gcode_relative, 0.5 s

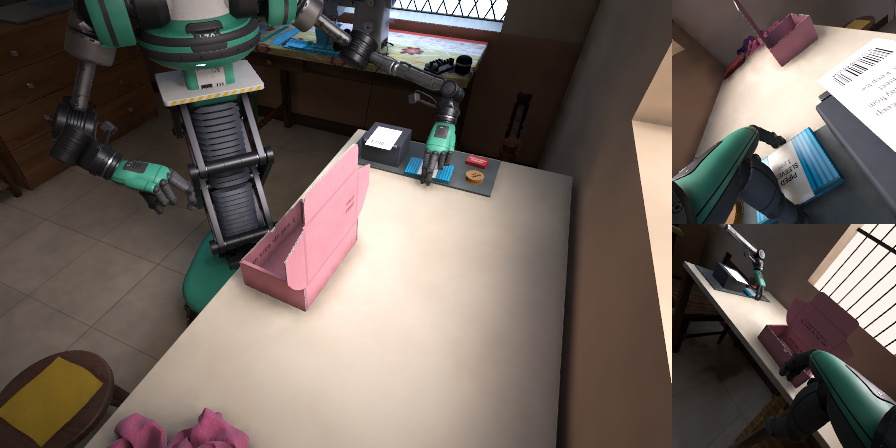R 434 -188 126, 9 24 -97, 41 88 25, 60, tips 15 9 125, 24 84 126, 6 85 126, -10 41 67, -22 40 60. L 429 506 18, 0 1 -100, -70 72 1, 96, tips 15 12 123, 23 -101 126, 6 -104 125, -10 -41 66, -22 -40 59. Base. Camera 1226 -165 697, -68 32 -66, 42 91 0

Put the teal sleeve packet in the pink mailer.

T1 G91 G1 X0.0 Y0.0 Z0.0 A0.0 B0.0 C0.0 S60.5
T2 G91 G1 X0.0 Y0.1 Z1.0 A0.0 B0.0 C0.0 S69.2
T2 M100 (thumb) -0.3 -8.0 2.1
T2 M100 (index) -0.2 7.2 1.0
T2 M100 (middle) 0.0 6.2 0.5
T2 M100 (ring) 0.0 0.0 -4.1
T2 M100 (little) 0.2 0.0 -3.7
